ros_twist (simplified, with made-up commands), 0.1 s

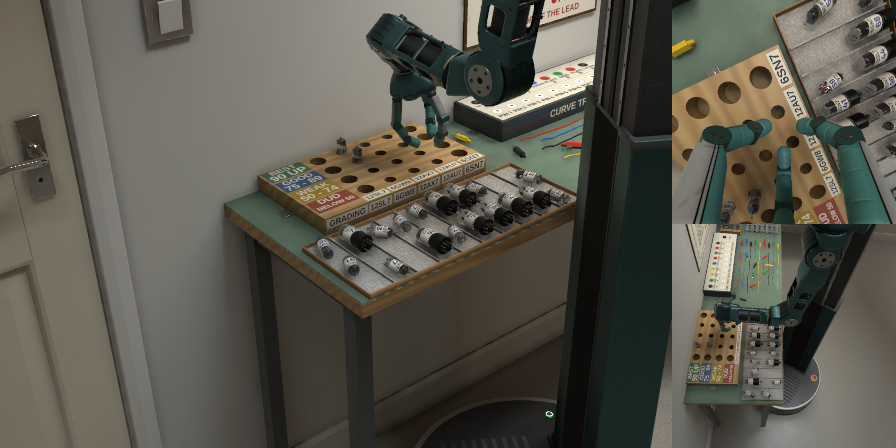R 177 -300 96, -23 8 -97, 39 92 -2, 34, tips 0 -25 152, 22 13 152, -22 13 152. Base. Camera 450 1356 859, -4 -87 -49, -100 8 -4

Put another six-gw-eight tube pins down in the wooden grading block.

twist: {linear: {x: -0.286, y: 0.041, z: -0.028}, angular: {x: 0.85, y: 0.56, z: 0.21}}
gripper: {position: 0.034}
thumb: {thumb_x: 0.000, thumb_y: 0.000, thumb_z: 0.000}
index: {index_x: 0.000, index_y: 0.000, index_z: 0.000}
middle: {middle_x: 0.000, middle_y: 0.000, middle_z: 0.000}
cmd_vel: {linear: {x: 0.000, y: 0.000}, angular: {z: 0.00}}
